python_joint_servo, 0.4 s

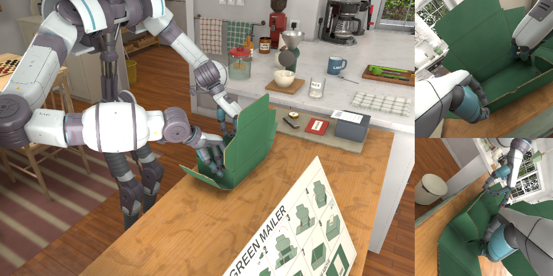R joints 57 62 -63 109 76 -39 -54, 654 -244 58, 48 -6 -88, 12 99 0, 0, tips 21 48 153, 28 65 155, 6 67 154. L joints 46 24 -55 119 14 -95 55, 580 -25 69, 0 0 -100, -100 9 0, 53, tips 22 -48 153, 30 -65 148, 6 -177 138. Torso joints 551. Base. Camera 1046 -1023 725, -42 74 -52, 88 48 -2
right.servo_j([0.992, 1.088, -1.095, 1.899, 1.330, -0.688, -0.946])
right.gripper.move(0.000)
right.move_thumb(0.021, 0.048, 0.153)
right.move_index(0.028, 0.065, 0.155)
right.move_middle(0.006, 0.067, 0.154)
left.servo_j([0.805, 0.422, -0.954, 2.076, 0.243, -1.661, 0.965])
left.gripper.move(0.053)
left.move_thumb(0.022, -0.048, 0.153)
left.move_index(0.030, -0.065, 0.148)
left.move_middle(0.006, -0.177, 0.138)
torso.move(0.551)
base.move(0.000, 0.000, 0.000)

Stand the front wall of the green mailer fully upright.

right.servo_j([0.994, 1.084, -1.097, 1.890, 1.337, -0.694, -0.952])
right.move_thumb(0.030, 0.074, 0.143)
right.move_index(0.029, 0.040, 0.143)
right.move_middle(0.006, 0.062, 0.152)
left.servo_j([0.809, 0.419, -0.949, 2.063, 0.263, -1.664, 0.958])
left.gripper.move(0.035)
left.move_thumb(0.022, -0.065, 0.148)
left.move_index(0.029, -0.055, 0.143)
left.move_middle(0.006, -0.163, 0.147)
